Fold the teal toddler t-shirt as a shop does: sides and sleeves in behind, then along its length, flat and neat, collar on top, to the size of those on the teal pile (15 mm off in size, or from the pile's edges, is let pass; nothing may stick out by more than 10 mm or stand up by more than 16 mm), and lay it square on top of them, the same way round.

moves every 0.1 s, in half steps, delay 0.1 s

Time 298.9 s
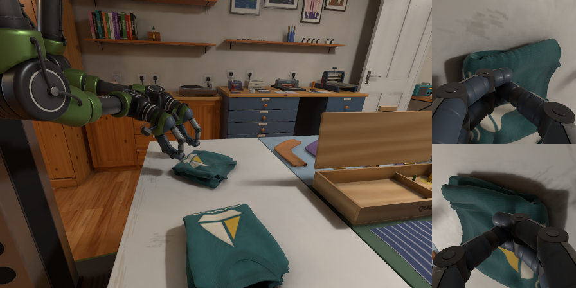C522 R471571411550584480421554530000t500500643i512498645m488499645e418512345 L482572441548585478578447466000t500501644i512499646m488500646e360509442

Rm500504501
Rt500497501i500502500m500501500 Lt500502500i500500499m500499500
Rt500498500i500501500 Lt500503501i500499500m500498501
Rt500496501i500502501m500502501
Lt500504501i500498501m500497501
Rt500497501
Ri500503500m500502500 Lt500504501
hold
Rt500496501 Li500498500
Rt500497501 Lt500504500
Rt500496501m500502501 Lm500496501
R500498496i500503501m500503501 L500498498
R497496484500500504500t500494501i500505501m500505501 L510496493500502502500i500497501
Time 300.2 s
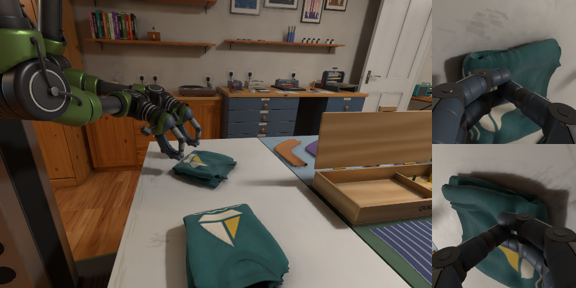C522 R471571411550584480421554530000t500498643i512502645m488502645e418512345 L482572441548585478578447466000t500502642i512498645m488499645e360509442

R496492470502498506500t500489502i500510502m500509502 L521494489502502504500m500495501
R498490458503498510500t500485502i500514502m500513502 L533492484504502506500t500504501
R501488452505498512500m500511502 L541492482504502508500i500496501
R507488449505498514500t500491501i500509501m500509501 L549492479505502510500m500495502
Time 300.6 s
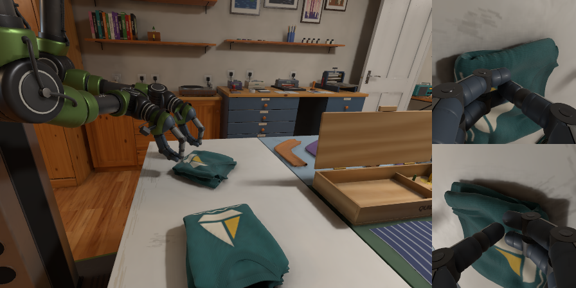C522 R470570407548586481419551530004t500489644i512510646m488510647e417512340 L485571440547586479578449465000t500503642i512498645m488499645e363510443

R511490447505496516500t500493500i500507500m500507500 L555492477505504510500t500505502i500496502
R517494447505496516500t500495501 L559494475507504512500m500494502
R523498449507496518500t500495501i500505500m500506500 L560496472507504512500t500505501
R529502452507496518500i500504500 L560500472507504514500
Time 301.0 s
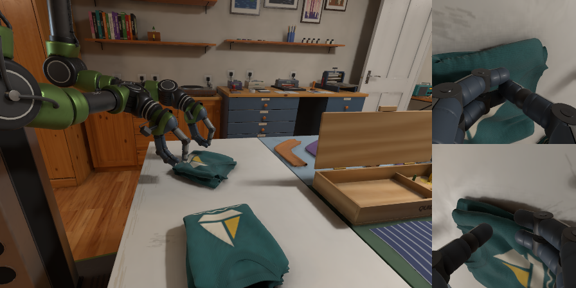C522 R472569399540591485414542529023t500479645i512519647m488519647e414511330 L494570436541589481581455462000t500505642i512496646m488496646e372511446

R531506456507496518500t500495500i500505500m500505500 L560502472507504514500t500496498i500503498m500503499
R534512462507496518500t500495500i500505500m500505500 L557506475509504514500t500486493i500511494m500512494
R532516466507496520500 L551510475509504514500t500478488i500518490m500519490
R531518474507494520500t500495500i500505500m500505500 L543514479509504514500t500509503i500498501m500497501
